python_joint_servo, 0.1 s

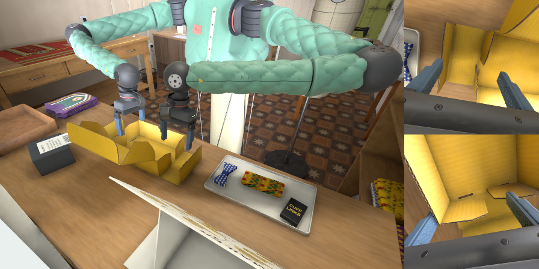R joints 81 26 -95 112 69 -82 -13, 674 55 917, 17 3 -99, 97 18 17, 107. L joints 79 64 -87 123 73 -82 69, 665 312 971, 16 1 -99, 17 -98 2, 89. Torso joints 719. Base. Camera 1024 727 1390, -62 -52 -59, -65 76 0
right.servo_j([1.408, 0.456, -1.665, 1.949, 1.199, -1.427, -0.228])
right.gripper.move(0.107)
left.servo_j([1.376, 1.122, -1.524, 2.143, 1.282, -1.432, 1.213])
left.gripper.move(0.089)
torso.move(0.719)
base.move(0.000, 0.000, 0.000)

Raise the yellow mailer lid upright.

right.servo_j([1.402, 0.454, -1.666, 1.934, 1.225, -1.431, -0.241])
left.servo_j([1.374, 1.131, -1.508, 2.075, 1.408, -1.444, 1.125])
left.gripper.move(0.103)
